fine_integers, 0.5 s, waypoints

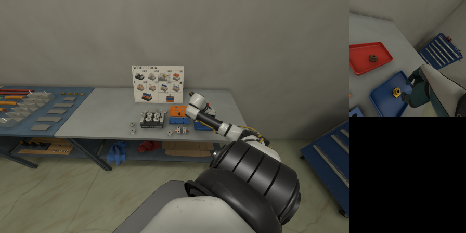R 303 -583 72, 0 0 -100, -38 -93 0, 12, tips 15 28 124, 15 66 126, 6 43 74, -10 41 66, -21 39 60. Base. Head -43 47. Camera 50 -60 675, 50 -46 -73, -68 -74 0
30272,-58309,7222,30820,-6076,65,1151,1519,2825,12395,1526,6640,12557,648,4311,7392,-966,4062,6595,-2144,3898,5961,0,0,0,-7437,8196

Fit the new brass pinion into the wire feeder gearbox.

30581,-58076,2760,30821,-6076,70,1152,1537,2897,12393,1528,6543,12553,643,4321,7414,-967,4067,6598,-2127,3948,5912,-13,6,-2,-7434,8195
